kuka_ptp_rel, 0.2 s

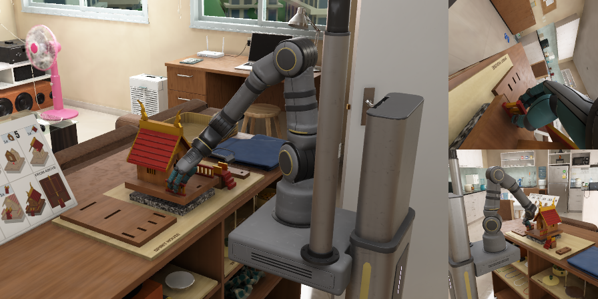R joints 34 1 28 140 76 44 -156, 396 90 96, 40 6 -91, 12 99 12, 14, tips 12 24 105, 20 51 106, 5 52 105. Torso joints 538. Base. Camera -419 1183 728, 48 -80 -36, -86 -52 0

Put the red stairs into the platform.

PTP_REL {A1 0.69, A2 -6.32, A3 -1.02, A4 0.34, A5 -3.54, A6 4.96, A7 5.47}
GRIP(45.3)
SET_thumb({thumb_x 0.1, thumb_y -11.3, thumb_z 0.1})
SET_index({index_x 0.0, index_y 12.4, index_z 0.0})
SET_middle({middle_x 0.0, middle_y 11.7, middle_z -0.9})
